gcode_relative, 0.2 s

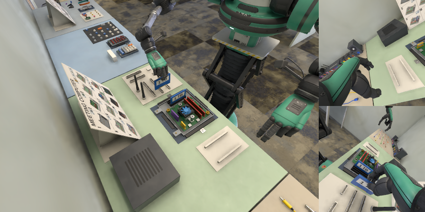R 413 -182 125, 2 9 -100, 16 98 9, 0, tips 15 41 124, 24 56 125, 6 56 125, -10 42 56, -22 42 51. L 413 328 212, 0 -1 -100, -100 1 0, 68, tips 16 -5 125, 23 -88 126, 6 -89 126, -10 -40 66, -21 -39 59. Base. Camera 846 295 703, -39 -47 -79, -72 69 -5

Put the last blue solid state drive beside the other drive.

T1 G91 G1 X-6.9 Y43.5 Z2.6 A0.0 B0.0 C0.0 S0.0
T2 G91 G1 X0.0 Y0.0 Z0.0 A0.0 B0.0 C0.0 S68.3
